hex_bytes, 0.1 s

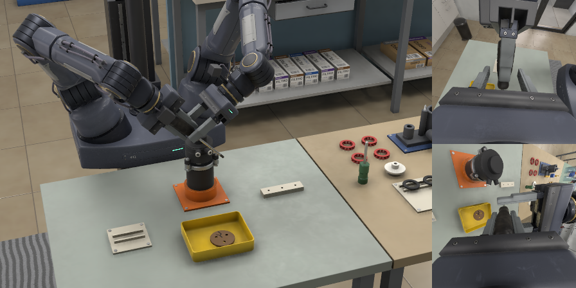R -88 864 1491, 62 74 25, 69 -67 28, 29. L -83 867 1492, -76 57 -31, -38 0 93, 61. Base. Camera 1146, -1 52 85, 100 2 0

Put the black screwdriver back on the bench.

800800800800800800D4B8007FB7FC800800800CFE800800800
